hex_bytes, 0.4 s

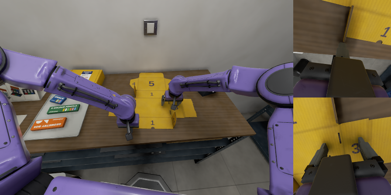R 153 562 433, 0 98 21, 100 0 -1, 90. L -82 542 243, 0 100 0, 100 0 0, 0. Base. Head 7 49. Camera 579, 0 76 65, 100 0 0

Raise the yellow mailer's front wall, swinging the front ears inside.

7ED8038507F27FE7FF09B8B77FE737800800800FFF800800800800800
